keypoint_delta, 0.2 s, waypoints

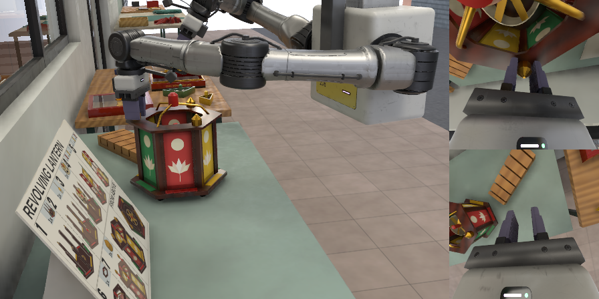R -145 227 1564, -52 85 3, 5 0 100, 27. L -240 343 1223, 0 100 0, -26 0 -97, 25. Base. Camera 548, -1 35 94, 100 3 0

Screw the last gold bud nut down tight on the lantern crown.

R500500500 L500500499489499496511499505 B499500500
